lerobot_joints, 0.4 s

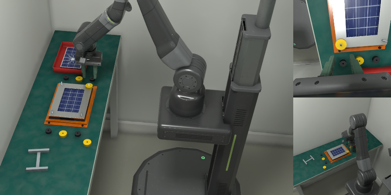R joints 9 40 98 0 42 -99, 490 -132 75, 0 0 -100, 100 1 0, 38. Torso joints 409. Base. Camera 167 1401 1376, 3 -74 -68, -100 -8 4
{"j1.pos": 8.8, "j2.pos": 40.4, "j3.pos": 97.7, "j4.pos": 0.1, "j5.pos": 41.9, "j6.pos": -99.1, "grip.pos": 34, "t1.pos": 409.5, "forward.pos": 0.0, "left.pos": 0.0, "turn_left.pos": 0.0}

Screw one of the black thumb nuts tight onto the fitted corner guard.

{"j1.pos": 14.5, "j2.pos": 45.0, "j3.pos": 95.4, "j4.pos": -0.4, "j5.pos": 39.6, "j6.pos": -127.5, "grip.pos": 34, "t1.pos": 409.5, "forward.pos": 0.0, "left.pos": 0.0, "turn_left.pos": 0.0}
